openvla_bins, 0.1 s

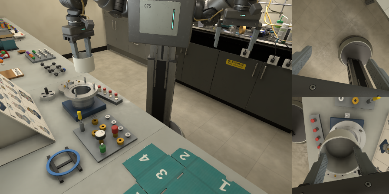R -253 -165 735, -2 84 54, -50 46 -74, 53. L 325 -194 684, -3 84 53, -96 -16 21, 110. Base. Camera 517, 3 -84 -53

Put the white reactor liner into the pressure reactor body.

120 139 137 128 130 129 132 128 128 128 128 128 128 255 128 128 128
